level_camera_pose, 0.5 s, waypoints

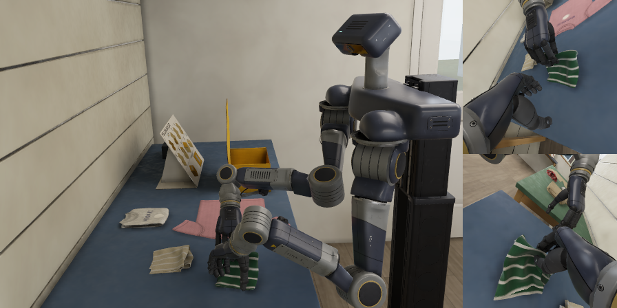R -15 655 1161, -1 99 -10, -3 -10 -99, 2, tips 16 42 122, 21 58 125, 4 59 124, -13 56 122, -28 57 109. L -22 637 1015, -3 100 5, 56 5 -83, 65, tips 15 -7 124, 21 -86 125, 4 -87 125, -13 -87 122, -28 -89 109. Base. Camera 728, -1 29 96, 100 4 0
R496664540499599490497490401002t500500500i500500500m500500500r500500500l500500500 L494659504497600505556505417065t500500500i500500500m500500500r500500500l500500500 B500500500

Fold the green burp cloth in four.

R496650539499599486495486401000t500506498i500495499m500498499r500499500 L494659504497600505556505417064
